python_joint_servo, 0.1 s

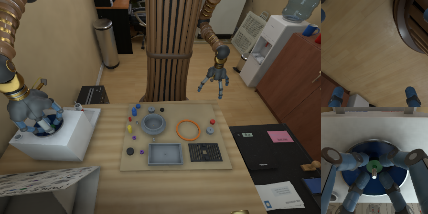R joints 67 83 -103 84 84 -76 -24, 683 -551 951, 0 0 -100, 74 68 0, 33, tips 0 -27 178, 25 0 177, 0 25 178, -26 0 178. L joints 0 -46 9 137 0 -91 95, 201 322 752, 0 11 -99, 20 -97 -10, 195, tips 0 110 179, 110 0 179, 0 -110 179, -110 0 179. Torso joints 423. Base. Camera 1036 -111 1492, -65 4 -76, 1 100 4
right.servo_j([1.174, 1.449, -1.798, 1.464, 1.467, -1.334, -0.426])
right.gripper.move(0.033)
right.move_thumb(0.000, -0.027, 0.178)
right.move_index(0.025, 0.000, 0.177)
right.move_middle(0.000, 0.025, 0.178)
right.move_ring(-0.026, 0.000, 0.178)
left.servo_j([0.005, -0.798, 0.151, 2.400, 0.004, -1.596, 1.666])
left.gripper.move(0.195)
left.move_thumb(0.000, 0.110, 0.179)
left.move_index(0.110, 0.000, 0.179)
left.move_middle(0.000, -0.110, 0.179)
left.move_ring(-0.110, 0.000, 0.179)
torso.move(0.423)
base.move(0.000, 0.000, 0.000)

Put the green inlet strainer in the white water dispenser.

right.servo_j([1.173, 1.450, -1.798, 1.466, 1.467, -1.335, -0.424])
right.gripper.move(0.036)
right.move_index(0.030, 0.000, 0.179)
right.move_middle(0.000, 0.029, 0.179)
right.move_ring(-0.027, 0.000, 0.178)
base.move(0.000, 0.000, 0.001)
